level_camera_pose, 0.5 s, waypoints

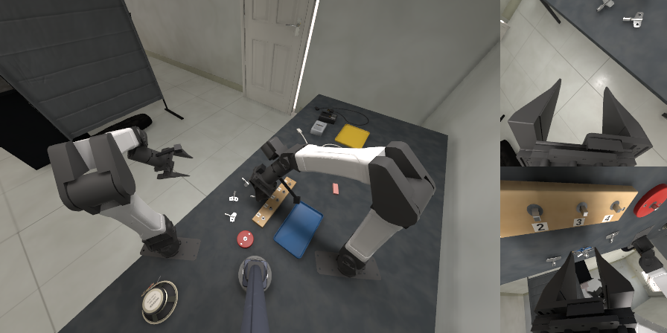R 39 586 343, -62 78 -4, -26 -26 -93, 37. L -251 529 448, 53 79 30, -6 39 -92, 75. Camera 641, 0 76 65, 100 0 0
R510647336438578496474474407037 L437632362553579530494539408075

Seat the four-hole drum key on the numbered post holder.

R510645333445583490451458423027
